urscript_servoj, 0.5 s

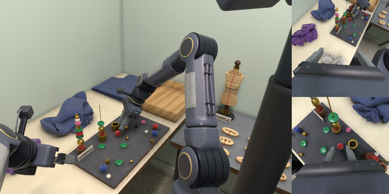R joints 49 26 9 96 17 43 84, 453 -440 856, 39 33 -86, 64 -77 0, 36. L joints -6 21 23 104 8 39 -56, 441 -32 1028, 18 -63 -76, -96 -27 0, 110. Torso joints 457. Camera 35 284 1489, 33 -80 -51, -91 -40 3
servoj([0.8502, 0.4461, 0.1496, 1.6677, 0.2965, 0.7585, 1.4602]) # right
rq_move(172) # right
servoj([-0.0998, 0.3606, 0.3957, 1.8196, 0.1403, 0.6758, -0.9732]) # left
rq_move(0) # left
set_torso([0.457])

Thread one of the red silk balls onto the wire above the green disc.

servoj([0.8271, 0.5270, 0.1440, 1.6772, 0.2987, 0.6606, 1.4476]) # right
rq_move(202) # right
